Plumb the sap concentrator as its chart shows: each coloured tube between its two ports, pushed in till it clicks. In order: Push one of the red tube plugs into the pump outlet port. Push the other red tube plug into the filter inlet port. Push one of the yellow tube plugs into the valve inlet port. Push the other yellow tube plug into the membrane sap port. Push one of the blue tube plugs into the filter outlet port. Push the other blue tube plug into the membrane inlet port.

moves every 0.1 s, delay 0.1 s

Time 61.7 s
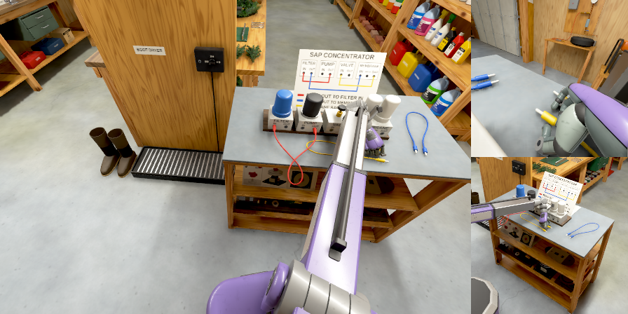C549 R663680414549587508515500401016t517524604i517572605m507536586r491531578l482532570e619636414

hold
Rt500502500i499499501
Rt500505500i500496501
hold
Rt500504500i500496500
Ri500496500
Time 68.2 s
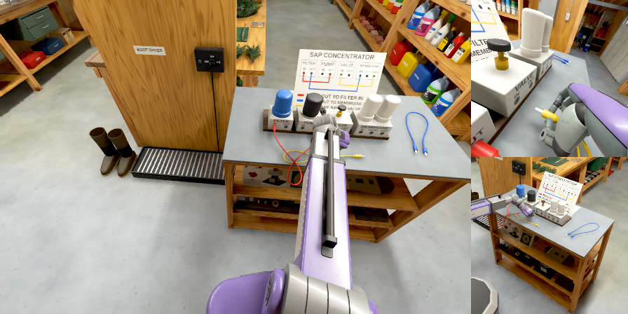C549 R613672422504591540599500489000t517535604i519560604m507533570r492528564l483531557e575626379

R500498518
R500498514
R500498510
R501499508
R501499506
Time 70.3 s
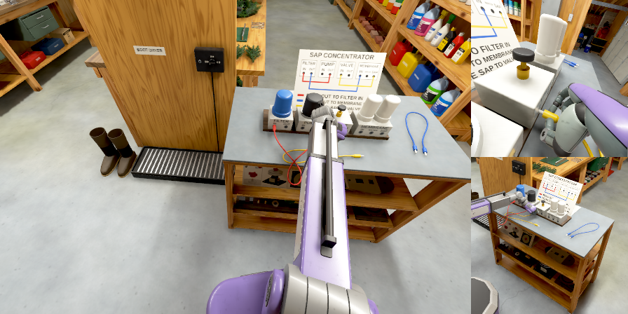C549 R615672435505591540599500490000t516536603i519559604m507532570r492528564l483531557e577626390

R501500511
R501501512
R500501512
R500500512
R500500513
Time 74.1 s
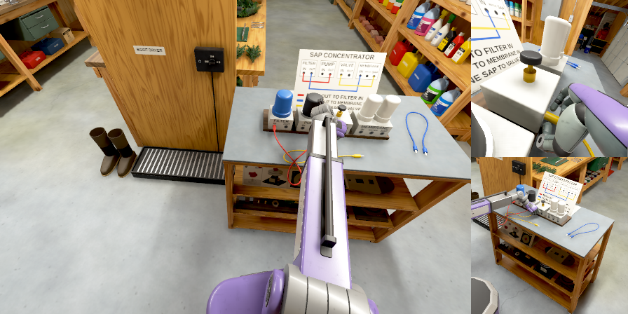C549 R615672436505591540599500490009t517528604i518567605m506535582r491530575l482531566e577626391

R500487490500503500500m500501503
R501483486501507500500l500501504
R504483481501515500500
R507488477502524500500m500500502
R511494475502532499500
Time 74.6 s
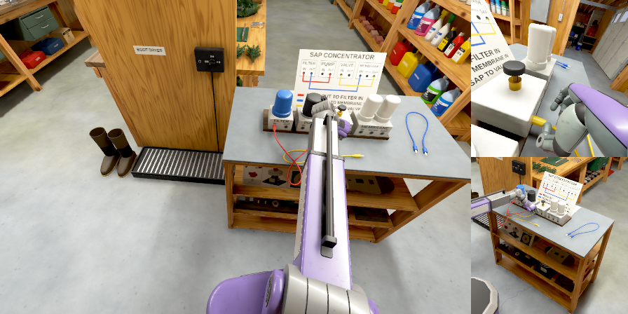C549 R616665429512591540596500472010t517528604i518568605m506536585r492532578l482532570e576621389

R513498474502538499500m500500502
R514500474502540498500
R515501474502541498500
R515501473502541497500
R515501474501541497500
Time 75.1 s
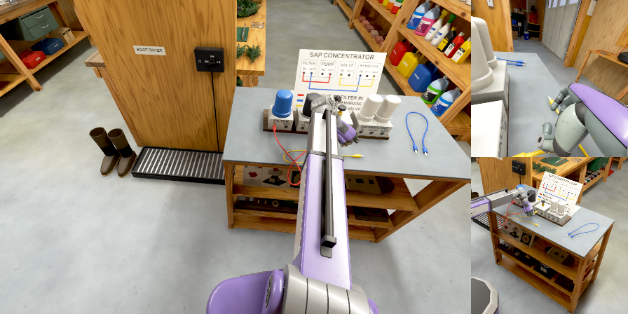C549 R625665414540588526553501415010t517528604i518568605m506536586r492532578l482532570e579622398

R514503475500539497500
R514506478500535498500
R511510482500528498500
R507512487500520499500
R504511493
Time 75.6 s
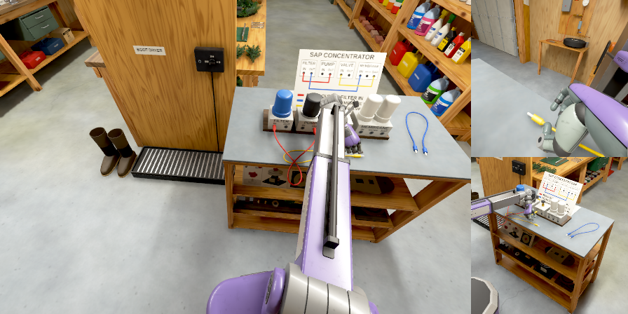C549 R630669405550586506510500401010t517528604i518568605m506536586r492532578l482532570e590626406

R502509497499504500500
hold
hold
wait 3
R504503500
R508507500501501500500
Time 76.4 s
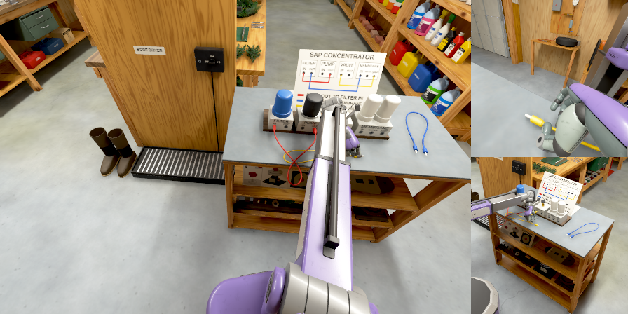C549 R630671405550586503507499400010t517528604i518568605m506536586r492532578l482532570e592628407

R513513500
R515516500501501501500
R512516500
R506514500
R501511500
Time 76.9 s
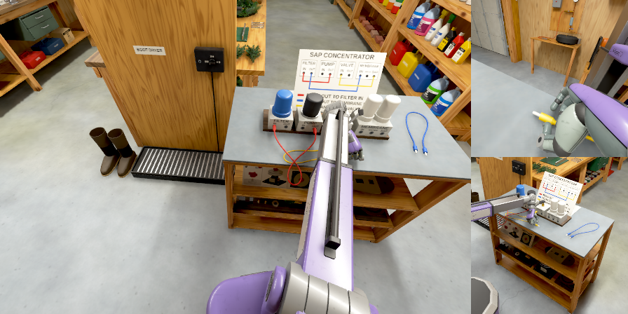C549 R636679405550587503506501400010t517528604i518568605m506536586r492532578l482532570e597634408

R500507500
hold
Ri499500501
Rt500503500i500498501
Rt500505500i500496500
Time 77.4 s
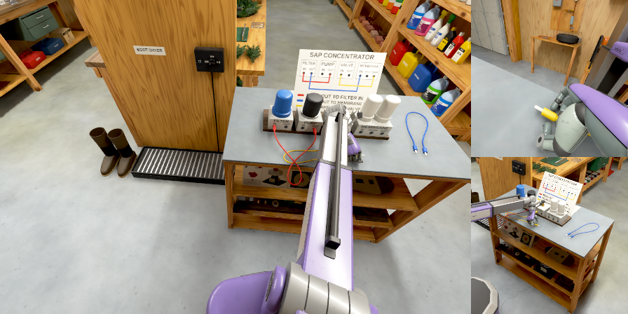C549 R636680405550587503506500400010t517528604i518568604m506536586r492532578l482532570e597636408

R500501500i500496500
Ri500496500
Ri500496500
Rt500501500i501496500
Rt500502500i500498500
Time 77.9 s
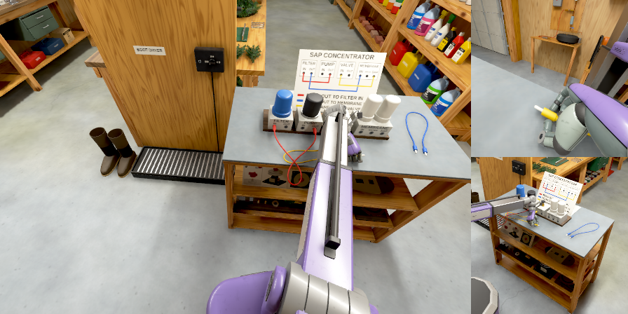C549 R636680405550587503506501400002t518533604i518563604m506536586r492532578l482532570e597636408

Rt500503500i500501500
Rt500504500
Rt500501499i500497499
Rt500505497i501492497m500499497r500499496l501499497
Rt500509495i502488494m500498496l501499496
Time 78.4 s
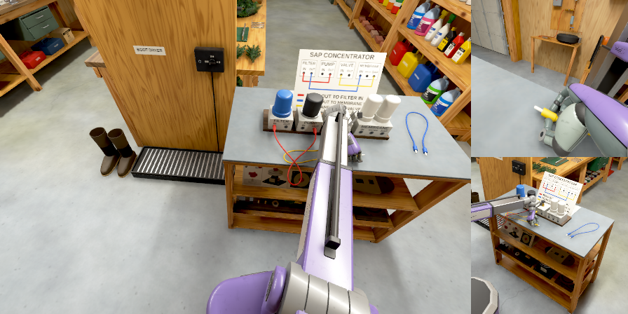C549 R636681405550587503506501400000t518534603i519561604m506536586r492531578l482532570e597636408

R500498499t501511494i503488493m500498496r500499496l502499496
R500494499t501512495m500498496r500499496l502500496
R500488499t501510496i501490495m500498496r500499496l502500496
R500481499t500506497i497494497m500499496r500499496l501499496
R500482499t501505498i497495498m500499496r500499496l500499496
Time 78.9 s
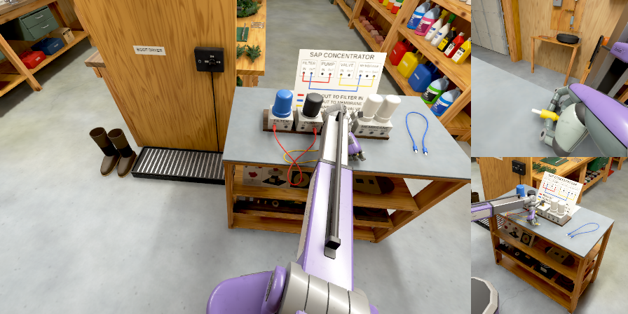C549 R636678405550587504506501400000t517535604i521559603m506533580r492530572l484531563e597632408

Rt501505497m500499496r500499496l500499496
R500496500m500499496r500499496
Rm500499496r500499496l500500498
Rm500499496r500500496
Rt501506496i502493496m500500497r500500496l500501499
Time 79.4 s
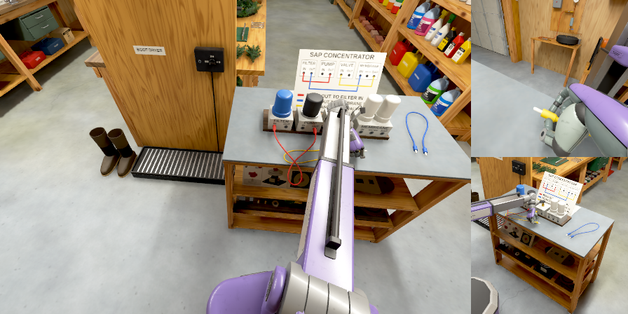C549 R636674405550587503506501400000t517535604i519560604m507532574r492529567l483530558e597630408

R502499499500499500500t501509495i502491495
R504499499500496500500i502490495m500501498r500500497
R509498500500490500500
R512498500500485501500
R516497500500481501500
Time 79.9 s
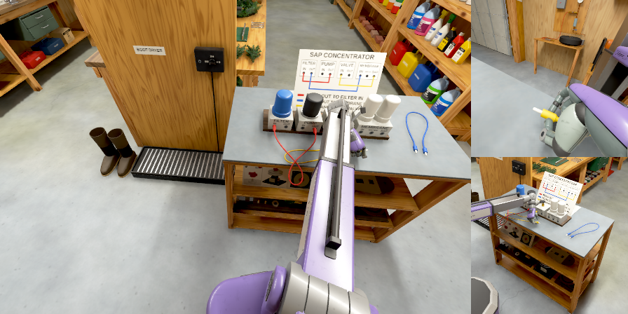C549 R639674406548587509517501401000t517535604i519559604m507532570r492529564l483531557e597630405

R518497500500479501500
R519497500500478501500t502511493i502489493
R518497500499478501500t502513492i502487492
R519496500499477501500t502515491i502486490
R520496500499476501500t502517490i500484489
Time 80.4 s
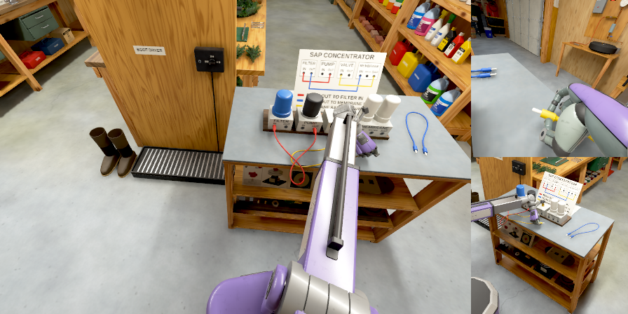C549 R647673407541588522548500412000t518535604i521559604m507532570r492529564l483531557e600629394

R520497500500476501500t503519488i503483487
R519497500500477501500i504482487
R519497500499478501500
R518497501499478501500
R519497501499477501500
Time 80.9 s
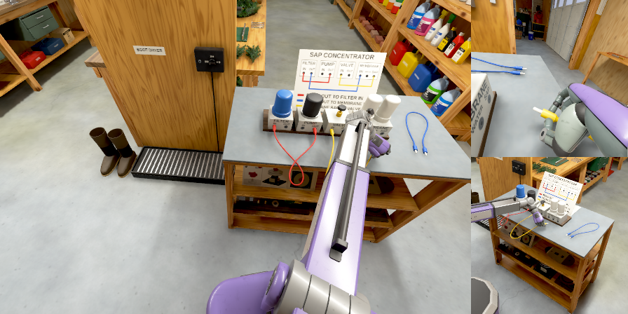C549 R656672408528590534578500437000t518535604i519558604m507532570r492529564l483531557e607627382

R520497501499476500500
R520497500499476500500
R520497501500477500500
R518498503500480501500
R516499505499482500500
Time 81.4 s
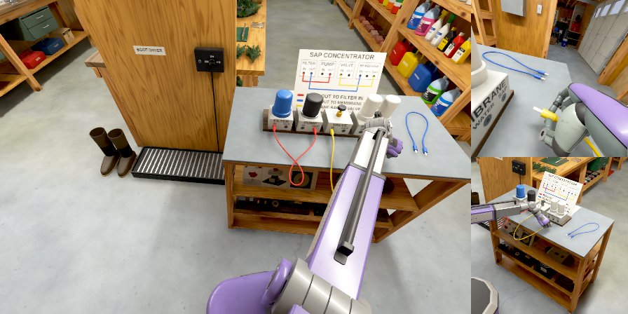C549 R665671409512591540596500471000t518535604i519558603m507532570r492529564l483531557e618626372

R513501507499486500500
R510502509500490500500t502518489i503484489m500500499l501500500
R505503509501494500500t502516490i503486490
R502502507t502511494i502490494r500500498l501500499
R500501504t501509495i501492496
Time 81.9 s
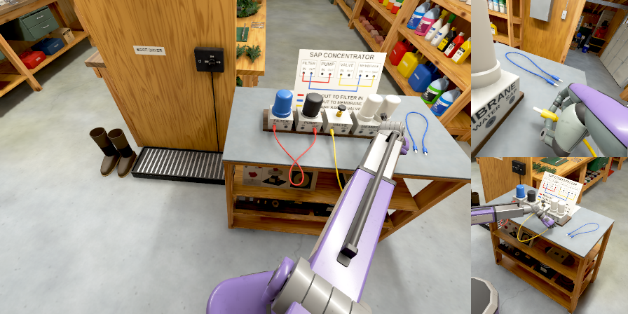C549 R670672413504591541599500490000t518535604i519559604m507532570r492529564l483531556e624627372

Rt501509495i501492495
Rl500500501
hold
hold
hold
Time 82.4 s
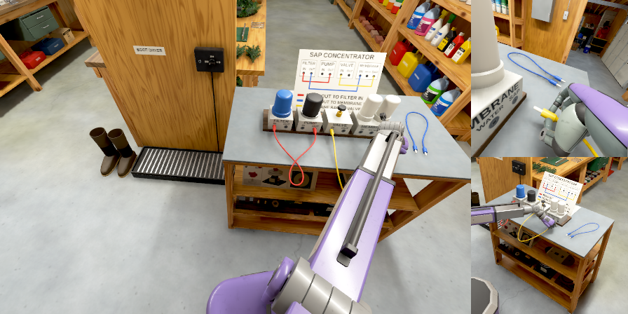C549 R670672413504591541599500490000t518535604i519559604m507532569r492529563l483531556e625627372

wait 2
R499499503
R500500508
R500500515
R501501519
R500500517
R500500513
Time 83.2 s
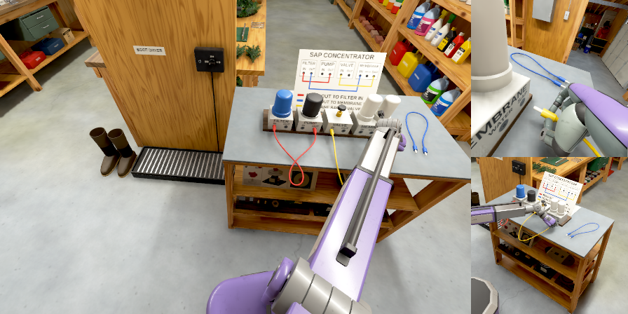C549 R670673420504591541599500490000t518535604i519559604m507532569r492529563l483531556e625627379

R500499509500500500500
R500499508
R500499506
R500499506
R501499504
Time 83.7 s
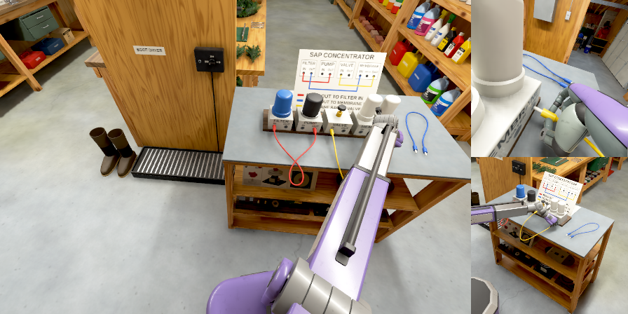C549 R671673424504591541599500489000t518535604i519559604m507532569r492529563l483531556e626627383

R501498504
R500498504t501511494i502489494l501500501
R500497503t502513492i503487492
R500498502t502515491i503486491
Rt502517489i504484489
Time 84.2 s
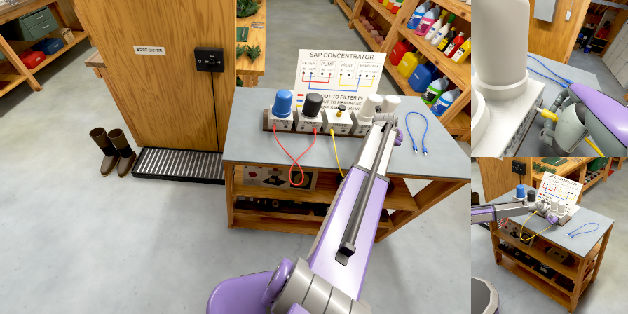C549 R671673426504591541599500489000t518535604i519559604m507532569r492529563l483531556e626627384

Rt502519488i504483488
Ri504482487
hold
Rt503519488
hold
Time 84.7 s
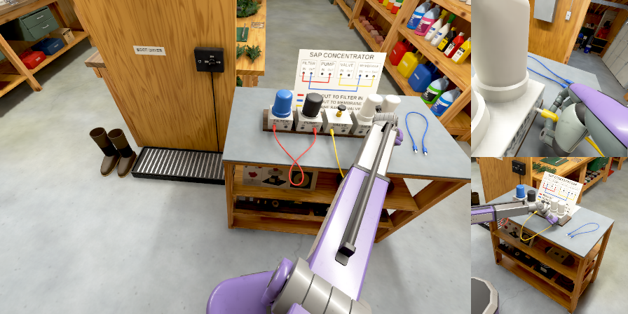C549 R671673426504591541599500489000t518536604i519559603m507532569r492529563l483531556e626627384

R499499503
R499498506
R499498509
R499498510
R499499510
R499499511
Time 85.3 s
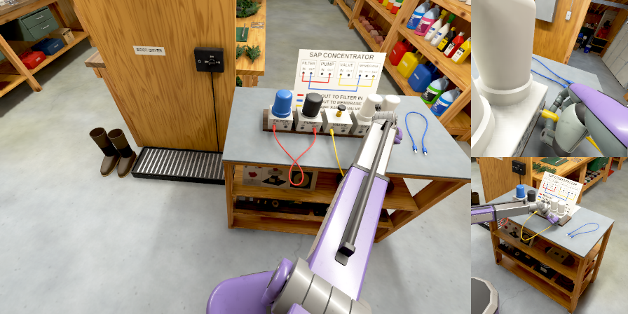C549 R672672428504591541599500489000t516536604i519559603m507532569r492529563l483531556e627627387

R499499512
R499499513
R499499512
R499499512
R498499511
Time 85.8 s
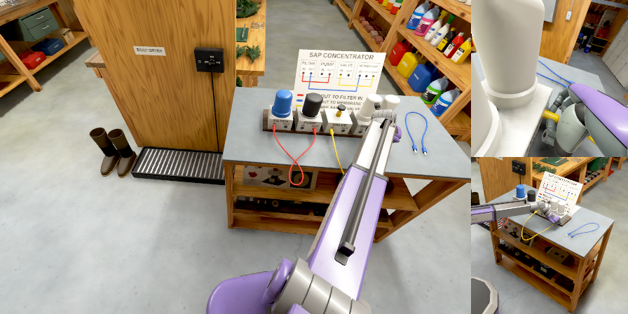C549 R671674428505591541599500488000t513536603i519559603m507532569r492529563l483531556e626629387

hold
R498499508
R498500503
R497500500
R497500498
R497499498
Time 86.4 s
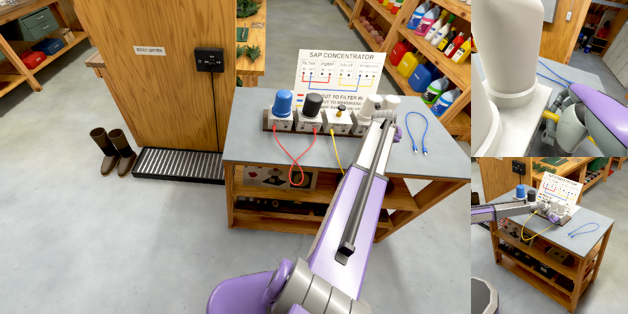C549 R672672430504591542599500489000t515536604i519559603m507532569r492529563l483531556e627627388

hold
hold
R499499499500500500500
Rt504519487
hold
hold
R499499499
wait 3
Rt504518489i504483488l500500501
Rt502509495i502491495
Rt500500499i501500500r501500500l501500500
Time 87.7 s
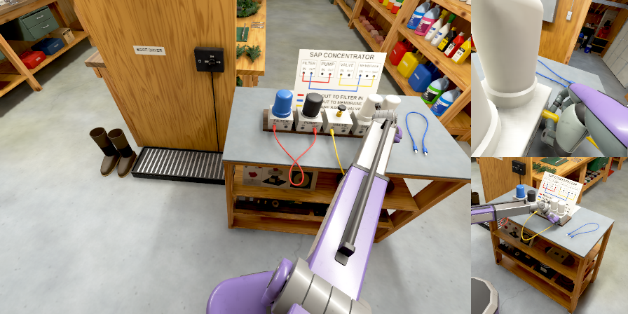C549 R672672429504591541599500489000t515536604i519559603m507532569r492529563l483531556e627627388

Rt500499500i500501500r500500501l501500500
Rr499500500
Rt500499500i499500500r499500500
Rt500498500
Rt500494500i499504500m500500502r500500501l500500502
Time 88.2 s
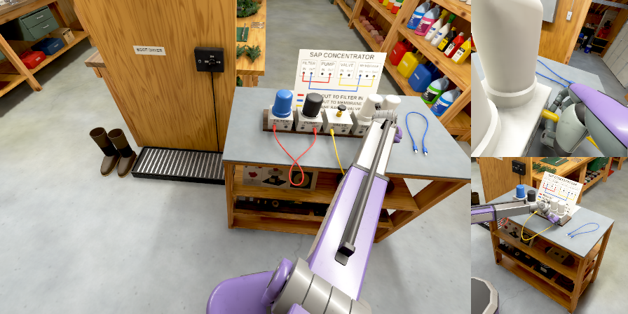C549 R672672429504591541599500489000t515534605i519562604m507532569r492528564l483531556e627627387

Rt501493501i499506501m500501508r500500505l500499505
Rt502496500m500501511r499501509l499501507
Rt502500499i499501500m500503512r499501506l499501510
R499497499t501499499i499502500m500503509r499501504
R498494497t501499499m499503506r500502505l500501507
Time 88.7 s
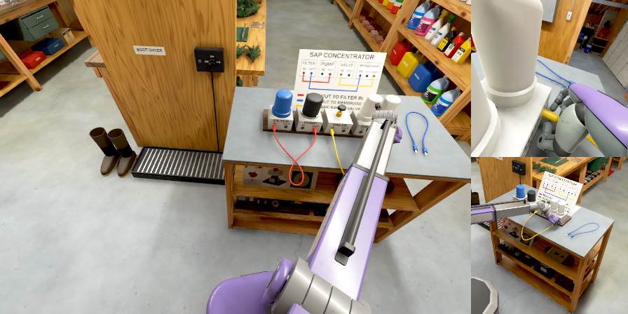C549 R672672429504591541599500489007t517529604i518567605m507535583r492529573l482531566e627627387

R497490494
R496485491500499500500m500501502r500501503
R492482487500495500500r500501502l500501502
R487479481501490500500m500500501
R479480475502485500500
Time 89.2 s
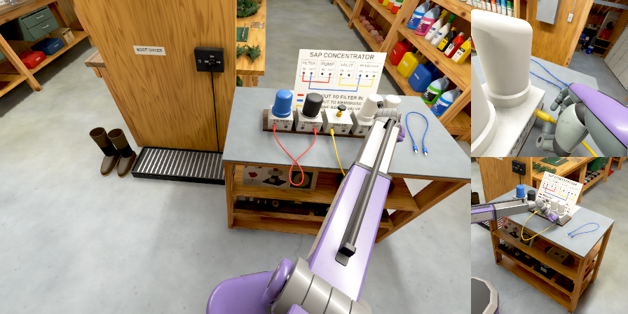C549 R669666424502591542600500496010t518527604i517569605m507536586r492532578l482532570e625621381

R471482472504480500500
R467485470504476500500
R465486468504474501500
R467487471504476501500
R472489476504479502500
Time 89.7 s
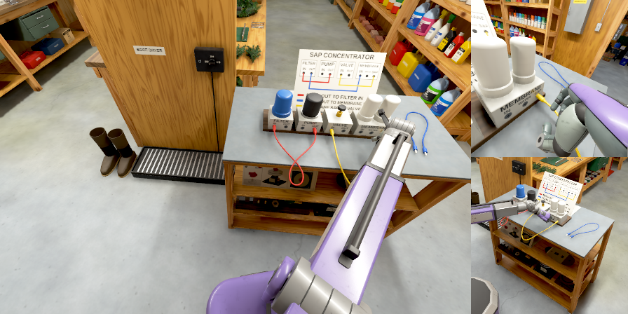C549 R653658410485588544595500532010t518527604i517569605m506536586r492532578l482532570e619616357

R479492482503484502500
R485494488502489502500
R491497493501493501500
hold
hold
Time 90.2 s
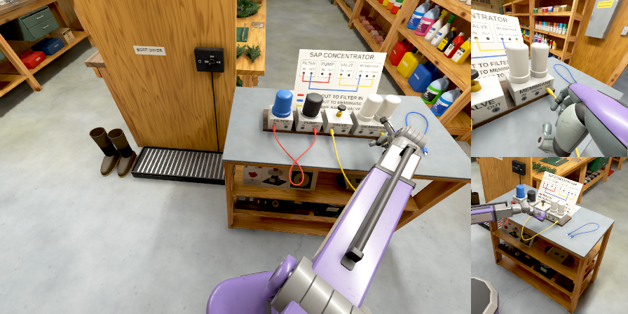C549 R646656405476587544587500549010t518527604i517569605m506536586r492532578l482532570e618615348

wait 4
R499500500
hold
hold
hold
B500499501
B498496501
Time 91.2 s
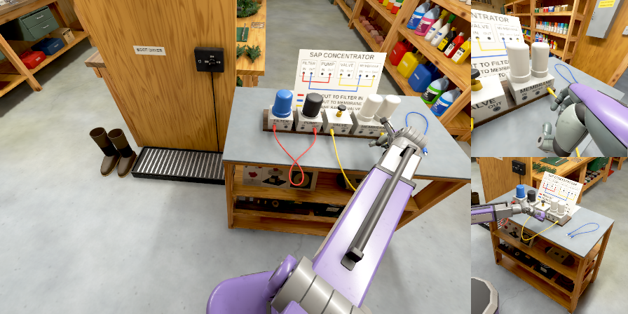C549 R646656405476587544587500549010t518527604i517569605m506536586r492532578l482532570e618615348

B496491502
B495487503
B493482505
B491478506
B489474506
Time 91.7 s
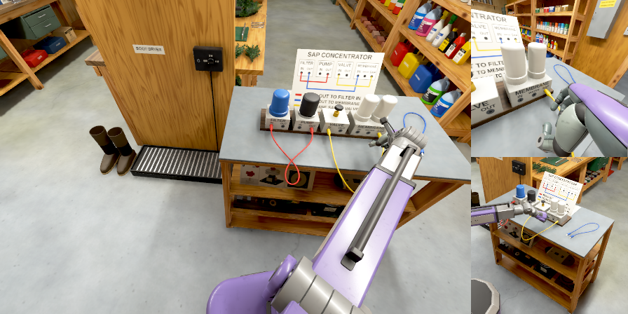C550 R646658400476587544587500549010t518527604i517569605m506536586r492532578l482532570e618617343

B487470507
B486466509
B484462510
B483459510
B482456511
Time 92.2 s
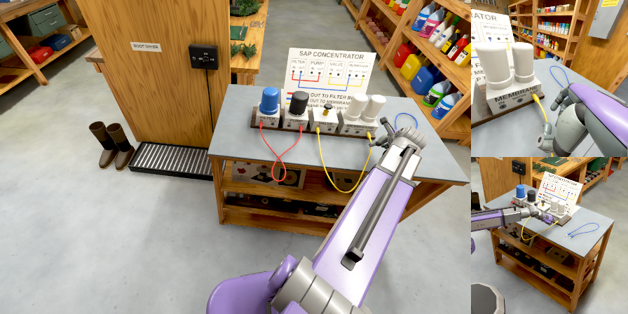C550 R650657405475587543587500550010t518527604i517569605m506536586r492532578l482532570e623616348

B480452512
B479449513
B478447514
B477444514
B476442515
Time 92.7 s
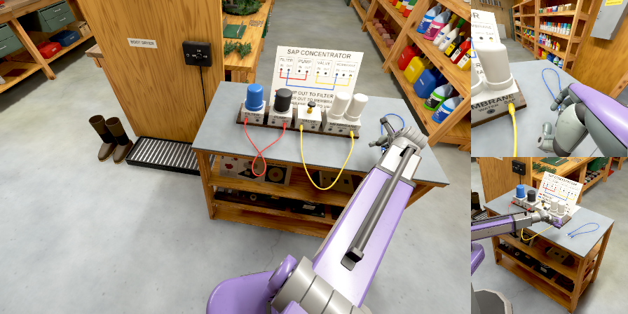C550 R647659405475587544587500549010t518527604i517569605m506536586r492532578l482532570e617618348

B476440515
B476438515
B475438516
B474437516
B473436516
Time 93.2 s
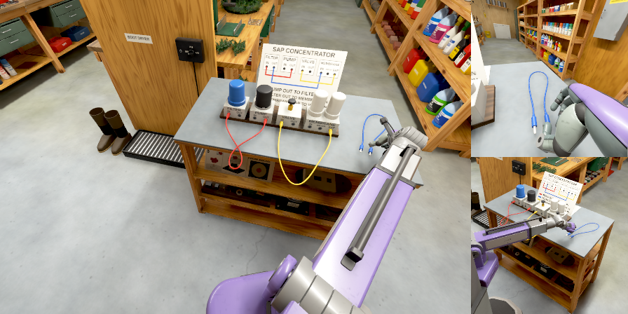C549 R649657406475587543587500550010t518527604i517569605m506536586r492532578l482532570e622616349

B474435516
B474435516
B474435516
B474436516
B474437516
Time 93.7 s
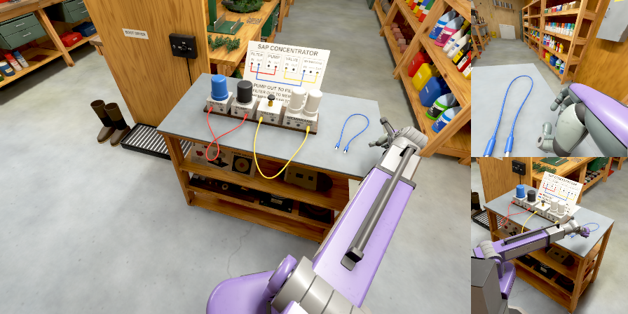C549 R652656403475587543587500550010t518527604i517569605m506536586r492532578l482532570e625615346

B475438516
B476440516
B477443515
B477443514
B478447513
